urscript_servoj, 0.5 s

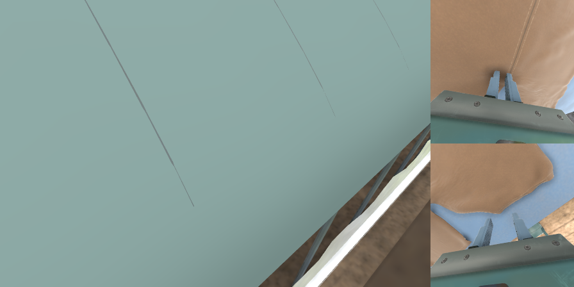R joints 102 45 -90 126 102 -92 113, 343 -140 92, 0 0 -100, -52 -85 0, 43. L joints 93 23 -99 77 106 -67 50, 536 32 19, 1 -34 -94, -1 -94 34, 13. Torso joints 262. Base. Camera 1344 -1074 1065, -57 49 -66, 64 77 2
servoj([1.7850, 0.7805, -1.5770, 2.1977, 1.7763, -1.6001, 1.9719]) # right
rq_move(154) # right
servoj([1.6179, 0.4039, -1.7202, 1.3513, 1.8557, -1.1685, 0.8728]) # left
rq_move(224) # left
set_torso([0.262])
set_base([0.000, 0.000, 0.0000])

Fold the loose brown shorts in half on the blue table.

servoj([1.7796, 0.7667, -1.5753, 2.1834, 1.7772, -1.5964, 1.9750]) # right
servoj([1.6088, 0.4021, -1.7241, 1.3468, 1.8532, -1.1626, 0.8692]) # left
rq_move(222) # left
set_base([0.000, 0.000, -0.0001])
